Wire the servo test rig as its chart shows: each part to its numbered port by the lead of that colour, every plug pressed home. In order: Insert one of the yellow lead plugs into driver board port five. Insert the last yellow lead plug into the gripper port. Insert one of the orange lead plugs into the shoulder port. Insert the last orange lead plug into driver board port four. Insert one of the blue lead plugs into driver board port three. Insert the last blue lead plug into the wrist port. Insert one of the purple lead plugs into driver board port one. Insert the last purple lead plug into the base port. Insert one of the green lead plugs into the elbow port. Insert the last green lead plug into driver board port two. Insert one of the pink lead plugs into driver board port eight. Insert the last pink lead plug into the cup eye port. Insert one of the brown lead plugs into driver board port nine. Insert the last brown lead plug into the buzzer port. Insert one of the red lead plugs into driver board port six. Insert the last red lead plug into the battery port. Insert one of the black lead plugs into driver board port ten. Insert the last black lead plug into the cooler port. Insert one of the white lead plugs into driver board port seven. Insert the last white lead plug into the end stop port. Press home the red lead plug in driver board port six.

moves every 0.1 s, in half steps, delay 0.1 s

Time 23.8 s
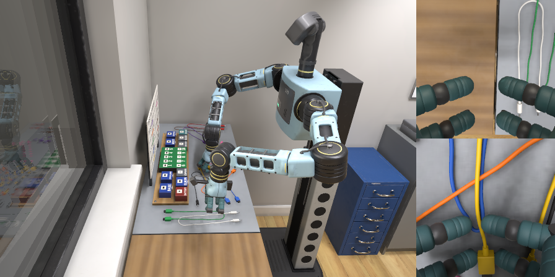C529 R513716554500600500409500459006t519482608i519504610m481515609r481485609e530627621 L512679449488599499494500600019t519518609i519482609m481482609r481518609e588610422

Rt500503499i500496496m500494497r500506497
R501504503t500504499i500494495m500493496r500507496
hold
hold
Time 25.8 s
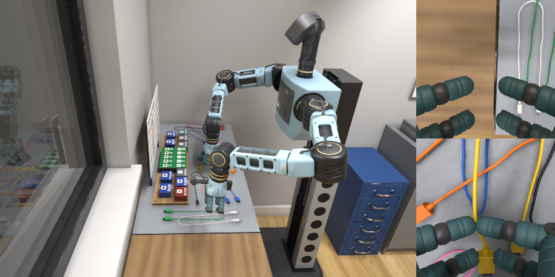C529 R513706555500600500409500459000t519485607i519500607m481514609r481487609e530622624 L512679449488599499494500600019t519518609i519482609m481482609r481518609e589610422

R506442487t500511493i500486486m500480483r500520482
R508420475499500502500t500510493i500486486m500480483e491462491
R511398459498500504500r500520482e487452476
R514384444497500505500m500480483e487446472
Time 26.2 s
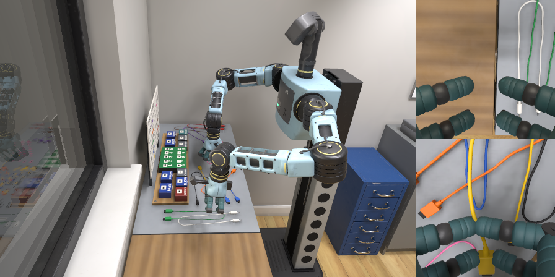C529 R513697553500600500409500459000t519487606i519498606m481513608r481488609e529618624 L512679449488599499494500600019t519518609i519482609m481482609r481518609e589610422

R517376433497500507500t500510493e487444458
R521372426496500509500
R521372421496500509500
R522370417495500511500
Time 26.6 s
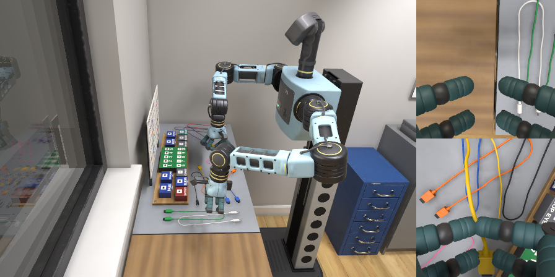C529 R516673539494600497409494460000t519487606i519498606m481513608r481487609e526606615 L512679449488599499494500600019t519518609i519482609m481482609r481518609e589610422

R521368417494500513500
R521366419494500513500e507434430
R518378431492500512500
R515394447493500510500
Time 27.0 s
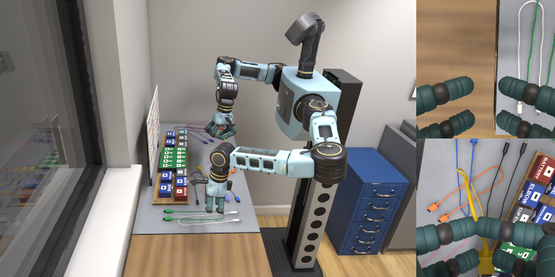C529 R519652526488599495409487460000t519487606i519498606m481513608r481487609e527598606 L512679449488599499494500600019t519518609i519482609m481482609r481518609e589610422

R510406461493500510500
R508408470496500509500
R507410481496500509500
R506410492496500509500
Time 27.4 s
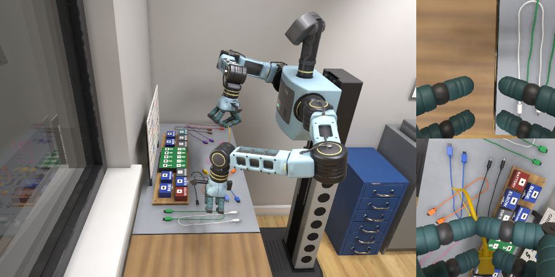C529 R521634517482598491410480461000t519487606i519498606m481513608r481487609e529589598 L512679449488599499494500600019t519518609i519482609m481482609r481518609e588610422

R502410501495500511500e515458496
R501410503496500509500e518454500
R501410503496500509500
R504410502496500509500
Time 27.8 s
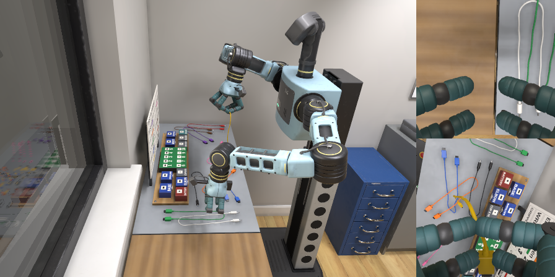C529 R521618516476597489412474461000t519487606i519498606m481513608r481487609e532581597 L512679449488599499494500600019t519518609i519482609m481482609r481518609e589610422

R504410502497500507500
R504414502497500507500
R503440504
hold
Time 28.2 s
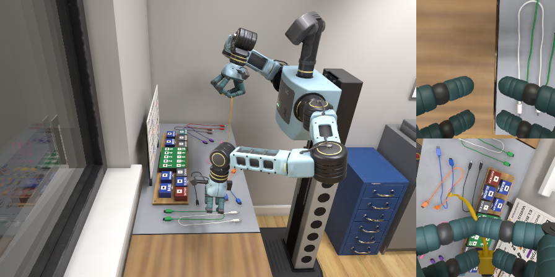C529 R521602516472595486413469462000t519487606i519498606m481513608r481487609e535574596 L512679449488599499494500600019t519518609i519482609m481482609r481518609e588610422

hold
hold
hold
hold
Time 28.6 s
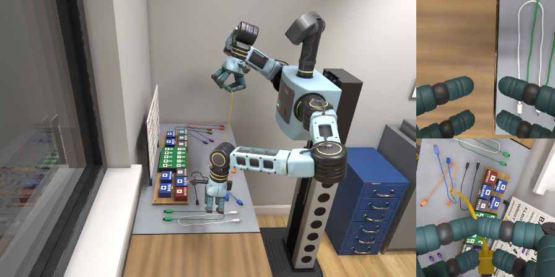C529 R521598516471595486413468462000t519487606i519498606m481513608r481487609e536573596 L512679449488599499494500600019t519518609i519482609m481482609r481518609e588610422

hold
hold
hold
hold
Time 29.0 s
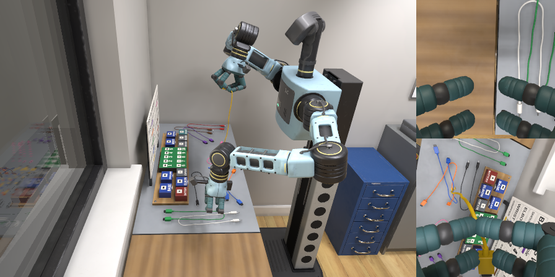C529 R521598516471595486413468462000t519487606i519498606m481513608r481487609e536573596 L512679449488599499494500600019t519518609i519482609m481482609r481518609e588610422

hold
hold
hold
R491486491500486500500
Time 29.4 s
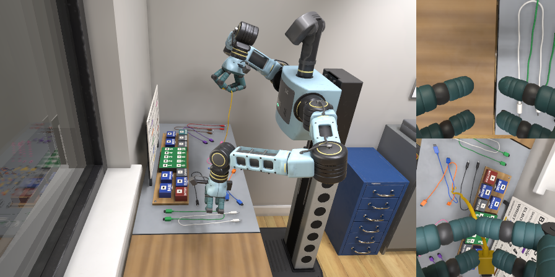C529 R521598516471595486413468462000t519487606i519498606m481513608r481487609e536573596 L512679449488599499494500600019t519518609i519482609m481482609r481518609e588610422

R478474481500472500500
R471464473500462500500
R469462472499460502500
R470462470499460502500
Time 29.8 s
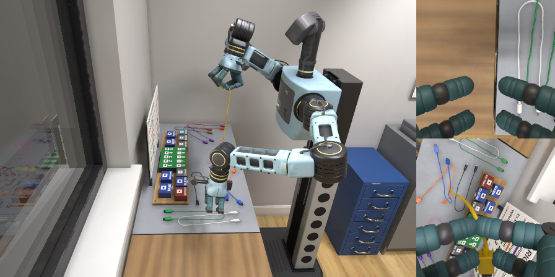C529 R518595513474595483419469450000t519487606i519498606m481513608r481487609e537573593 L512679449488599499494500600019t519518609i519482609m481482609r481518609e588610422

R470462470499460502500
R470462470499460502500
R471466473499462502500
R481476484499474502500
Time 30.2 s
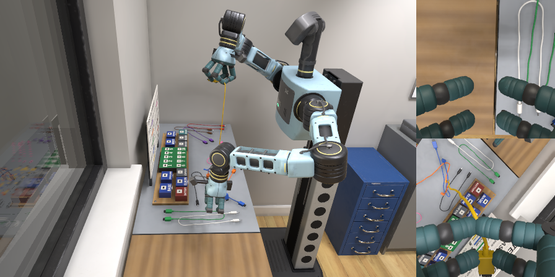C529 R512588507479595477434469432000t519487606i519498606m481513608r481487609e540572585 L512679449488599499494500600019t519518609i519482609m481482609r481518609e588610422

R492488494
hold
hold
hold
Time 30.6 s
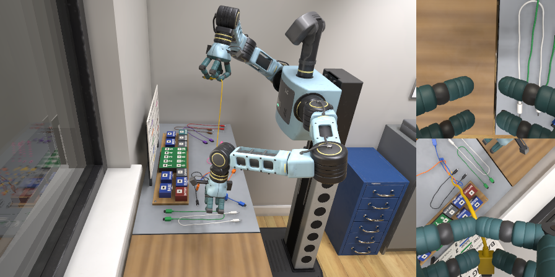C529 R509585504482595474443468424000t519488606i519498606m481513608r481487609e542571581 L512679449488599499494500600019t519518609i519482609m481482609r481518609e588610422

hold
hold
R505500503
hold
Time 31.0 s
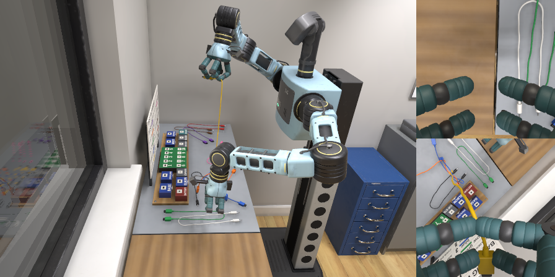C529 R509585504481595474442468425000t519488606i519498606m481513608r481487609e542571581 L512679449488599499494500600019t519518609i519482609m481482609r481518609e588610422

hold
hold
hold
hold
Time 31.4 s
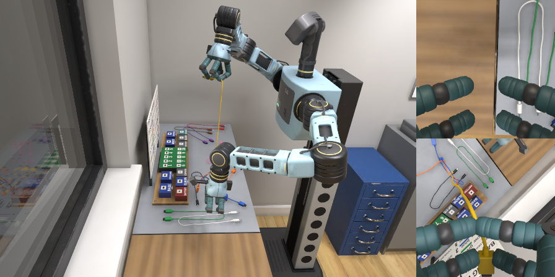C529 R509585504481595474442468425000t519488606i519498606m481513608r481487609e542571581 L512679449488599499494500600019t519518609i519482609m481482609r481518609e588610422

hold
hold
hold
hold
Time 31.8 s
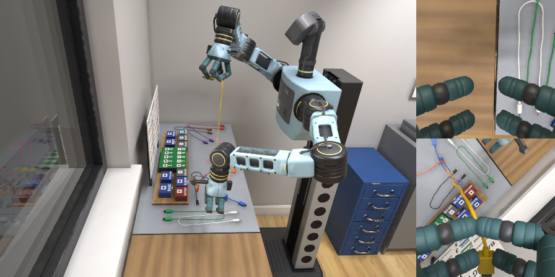C529 R509585504481595474442468425000t519487606i519498606m481513608r481487609e542571581 L512679449488599499494500600019t519518609i519482609m481482609r481518609e588610422

hold
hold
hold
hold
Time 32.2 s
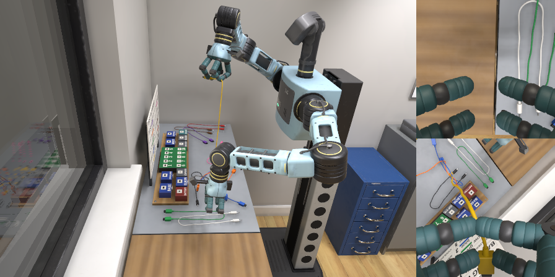C529 R509585504481595474442468425000t519487606i519498606m481513608r481487609e542571581 L512679449488599499494500600019t519518609i519482609m481482609r481518609e588610422

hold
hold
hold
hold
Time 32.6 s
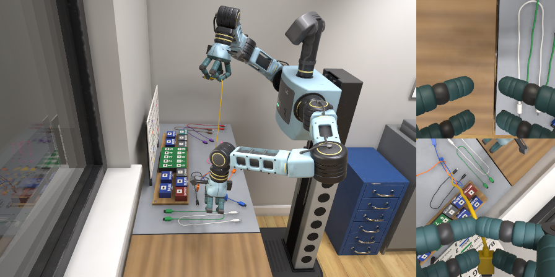C529 R509585504481595474442468425000t519487606i519498606m481513608r481487609e542571581 L512679449488599499494500600019t519518609i519482609m481482609r481518609e588610422

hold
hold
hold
R506478501492500507500
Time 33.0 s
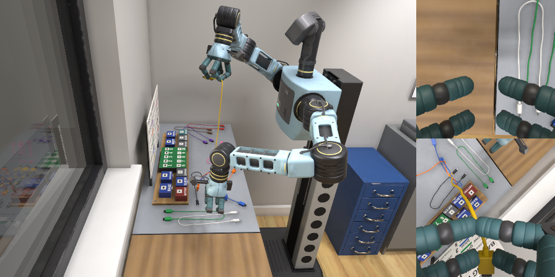C529 R509585504481595474442468425000t519487606i519498606m481513608r481487609e542571581 L512679449488599499494500600019t519518609i519482609m481482609r481518609e588610422

R511458496483500516500
R514444494478500523500e503478530
R514440494478500523500e506478529
R512440493478500523500
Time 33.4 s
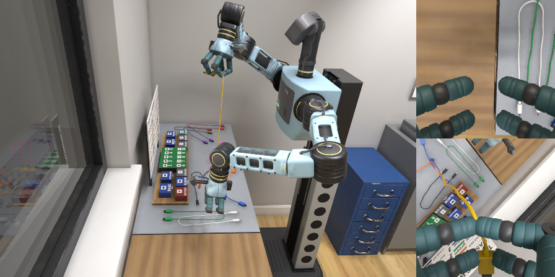C529 R510579503474591467445458428000t519487606i519498606m481513608r481487609e542569584 L512679449488599499494500600019t519518609i519482609m481482609r481518609e589610422

R513444491479500521500
R509462495484500514500
hold
hold
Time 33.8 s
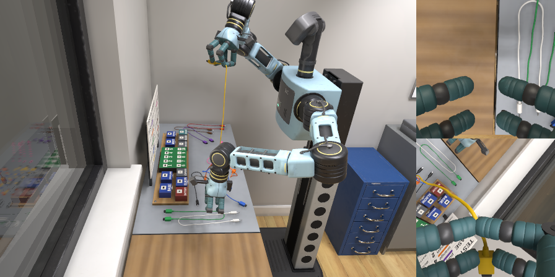C529 R512570501463582457451443434000t519488606i519498606m481513608r481487609e543566588 L512679449488599499494500600019t519518609i519482609m481482609r481518609e588610422

hold
hold
R504498502
hold
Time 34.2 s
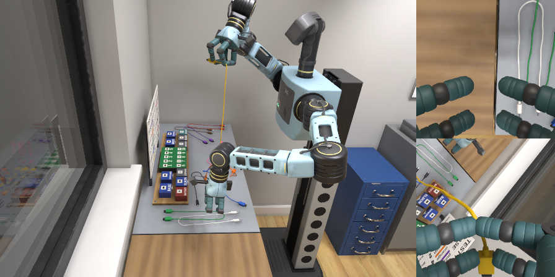C529 R512569501462581456452442434000t519488606i519498606m481513608r481487609e543566589 L512679449488599499494500600019t519518609i519482609m481482609r481518609e588610422

hold
hold
hold
hold
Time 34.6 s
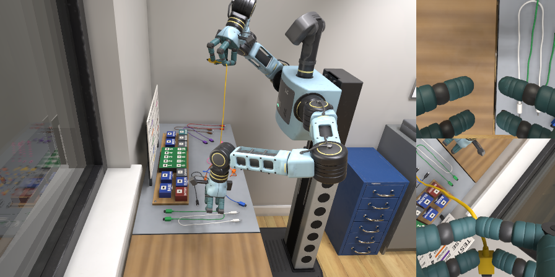C529 R512569501462581456452442434000t519488606i519498606m481513608r481487609e543566589 L512679449488599499494500600019t519518609i519482609m481482609r481518609e588610422

hold
hold
hold
hold
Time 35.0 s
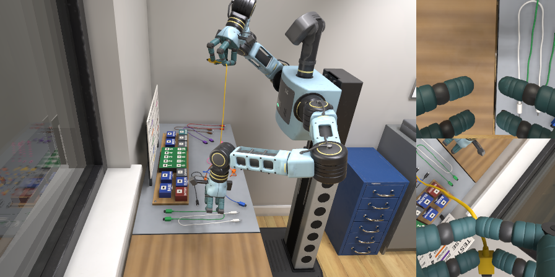C529 R512569501462581456452442434000t519488606i519498606m481513608r481487609e543566589 L512679449488599499494500600019t519518609i519482609m481482609r481518609e588610422

hold
hold
hold
hold
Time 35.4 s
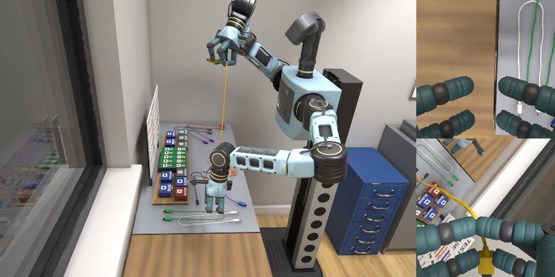C529 R512569501462581456452442434000t519488606i519498606m481513608r481487609e543566589 L512679449488599499494500600019t519518609i519482609m481482609r481518609e588610422

Le499508502
Le501516503
Le504522502
Le503524504
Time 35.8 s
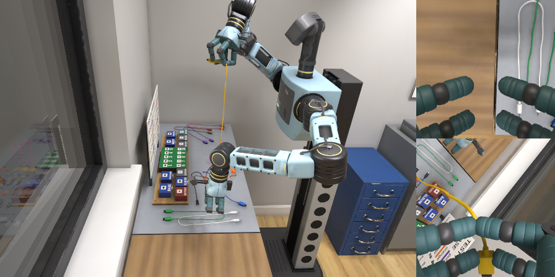C529 R512569501462581456452442434000t519488606i519498606m481513608r481487609e543566588 L512679449488599499494500600019t519518609i519482609m481482609r481518609e589611422

Le503528504
hold
Le503528504
Le505536504
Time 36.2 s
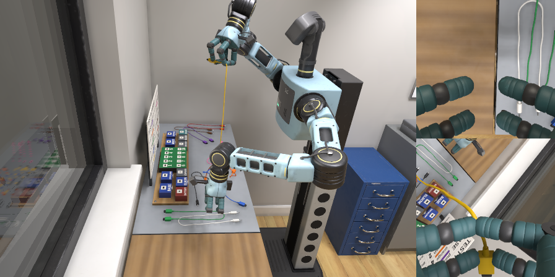C529 R512569501462581456452442434000t519488606i519498606m481513608r481487609e543566589 L512679449488599499494500600019t519518609i519482609m481482609r481518609e589615423

Le504542506
Le505548509
L501498503e503554512
Le502566519
